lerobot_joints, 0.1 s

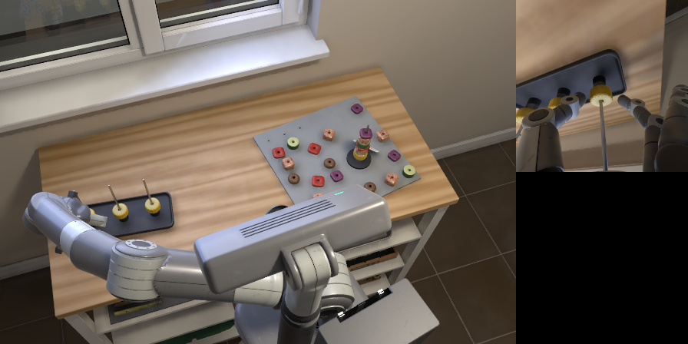R joints -69 65 -44 73 5 52 -25, 649 410 913, 39 -22 -89, 65 75 10, 56, tips 0 -40 176, 30 119 162, 0 39 178, -30 119 162. Torso joints 815. Base. Camera -228 314 2266, 48 -26 -84, -48 -88 0
{"j1.pos": -69.1, "j2.pos": 65.5, "j3.pos": -43.9, "j4.pos": 73.0, "j5.pos": 4.7, "j6.pos": 52.2, "j7.pos": -25.1, "grip.pos": 37, "thumb_x.pos": 0.0, "thumb_y.pos": -40.5, "thumb_z.pos": 175.6, "index_x.pos": 30.3, "index_y.pos": 119.3, "index_z.pos": 161.9, "middle_x.pos": 0.0, "middle_y.pos": 38.6, "middle_z.pos": 177.8, "ring_x.pos": -30.3, "ring_y.pos": 118.9, "ring_z.pos": 161.8, "t1.pos": 815.2, "forward.pos": 0.0, "left.pos": 0.0, "turn_left.pos": 0.0}

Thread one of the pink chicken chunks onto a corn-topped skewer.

{"j1.pos": -70.9, "j2.pos": 63.4, "j3.pos": -44.3, "j4.pos": 74.5, "j5.pos": 3.7, "j6.pos": 53.5, "j7.pos": -25.0, "grip.pos": 37, "thumb_x.pos": 0.0, "thumb_y.pos": -41.2, "thumb_z.pos": 175.7, "index_x.pos": 30.3, "index_y.pos": 124.8, "index_z.pos": 157.2, "middle_x.pos": 0.0, "middle_y.pos": 38.8, "middle_z.pos": 177.7, "ring_x.pos": -30.3, "ring_y.pos": 123.7, "ring_z.pos": 157.8, "t1.pos": 815.2, "forward.pos": 0.0, "left.pos": 0.1, "turn_left.pos": 0.0}
